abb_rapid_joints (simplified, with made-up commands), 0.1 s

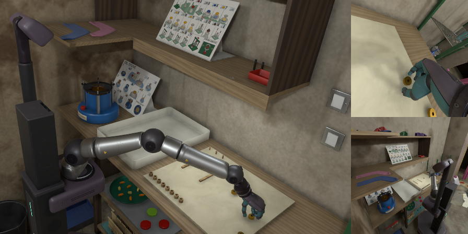R joints 51 69 -3 35 4 39 -3, 555 -604 29, 0 0 -100, 63 -78 0, 25, tips 15 19 124, 15 74 125, 6 43 74, -10 40 67, -21 39 59. Torso joints 565. Base. Camera -427 -1093 1008, 61 64 -46, 75 -66 9
MoveAbsJ [51.0,69.2,-2.9,35.2,4.4,38.7,-2.7], v10, fine, tool0;
g_MoveTo 24.9;
Set_thumb [15.0,18.9,124.1];
Set_index [15.4,74.4,125.1];
Set_middle [6.1,43.2,73.9];
Set_ring [-9.8,40.1,66.5];
Set_little [-21.1,39.2,59.3];
Set_torso [565.0];
Set_base [0.0,0.0,0.0];

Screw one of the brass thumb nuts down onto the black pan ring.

g_MoveTo 20.1;
Set_thumb [15.0,23.9,124.1];
Set_index [15.4,70.4,125.1];
Set_middle [6.0,43.2,73.8];
Set_ring [-9.9,40.1,66.7];
Set_little [-21.6,39.2,59.3];
